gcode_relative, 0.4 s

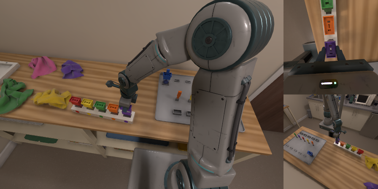R 353 296 986, 0 16 -99, 100 -6 -1, 33. Base. Camera -2 161 1572, 60 9 -79, 15 -99 0

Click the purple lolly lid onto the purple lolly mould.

G91 G1 X0.1 Y0.5 Z-3.0 A0.0 B0.0 C0.0 S0.4
